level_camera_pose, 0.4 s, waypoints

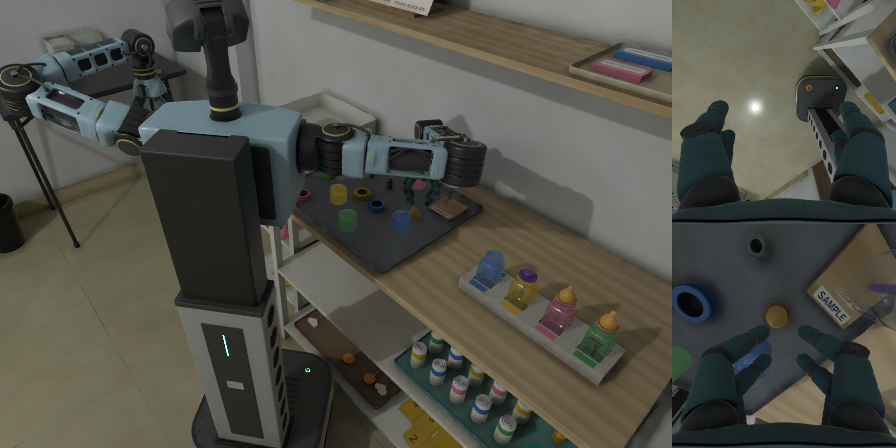R 258 808 1142, 0 100 -1, 99 0 -14, 29, tips 19 -22 131, 19 23 131, -19 22 131, -19 -23 131. L -525 604 1245, 0 100 0, 99 0 -17, 112, tips 19 66 131, 19 -66 131, -19 -66 131, -19 66 131. Base. Camera 893, 0 62 78, 100 0 0
R564702536500600499599500486029t500500500i500500500m500500500r500500500 L369651561500600500599500483112t500500500i500500500m500500500r500500500 B500500500

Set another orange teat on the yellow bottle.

R562705540500600499598500479029t500500501m500501500
